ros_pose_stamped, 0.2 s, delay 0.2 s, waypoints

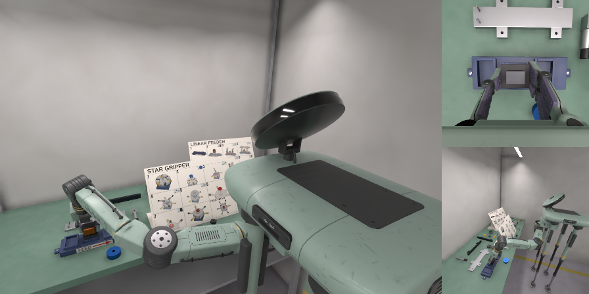R 630 564 939, 38 -1 -93, 0 -100 1, 47. Base. Camera -317 468 1580, 84 -44 -33, -46 -89 3
pose: {position: {x: 0.6297, y: 0.5638, z: 0.9393}, orientation: {x: 0.981, y: 0.002, z: 0.192, w: 0.005}}
gripper: {position: 0.0466}
base: {forward: 0.0000, left: 0.0000, turn_left: 0.000}

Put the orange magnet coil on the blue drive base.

pose: {position: {x: 0.6293, y: 0.5633, z: 0.9320}, orientation: {x: 0.980, y: 0.005, z: 0.197, w: 0.004}}
gripper: {position: 0.0369}
base: {forward: 0.0006, left: 0.0006, turn_left: 0.000}
